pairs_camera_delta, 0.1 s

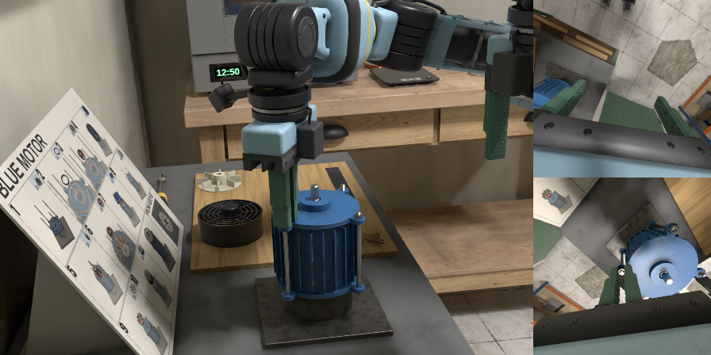R 22 43 747, 5 93 37, 40 -36 85, 9. L 260 -12 616, 6 93 36, 29 33 -90, 110. Base. Camera 479, -6 -93 -36

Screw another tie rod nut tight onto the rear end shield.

R: position x=+0 y=+0 z=+1 rotation rx=+1.7 ry=+27.4 rz=+10.7 grip=-3 | L: position x=+0 y=+0 z=+0
